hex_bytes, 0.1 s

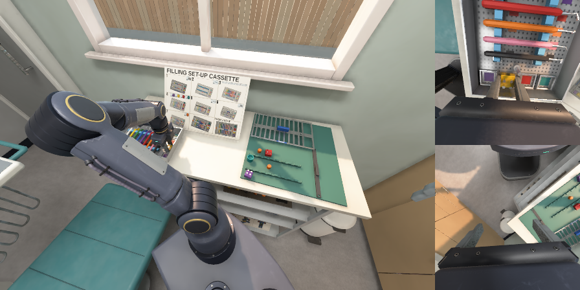R 450 312 68, 0 100 0, -62 0 78, 110. L -238 597 462, 0 100 0, 24 0 97, 29. Base. Head 52 52. Camera 621, 0 78 62, 100 0 0

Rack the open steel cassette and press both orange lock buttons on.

80080080080080080000080380C800800800800998800800800800800
